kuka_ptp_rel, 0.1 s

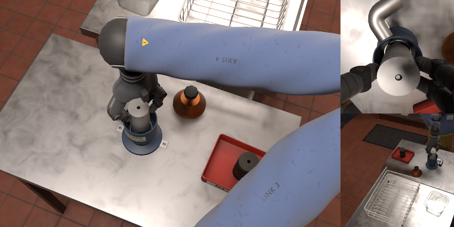R joints -20 130 31 133 -66 30 -129, 530 -362 1041, 0 0 -100, 28 -96 0, 46, tips 0 -35 176, 15 33 178, -15 34 178. Torso joints 575. Camera 87 -288 1918, 42 -16 -90, -31 -95 2

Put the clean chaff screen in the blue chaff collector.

PTP_REL {A1 -0.13, A2 -0.05, A3 -0.08, A4 0.04, A5 0.08, A6 -0.20, A7 0.01}
GRIP(31.0)
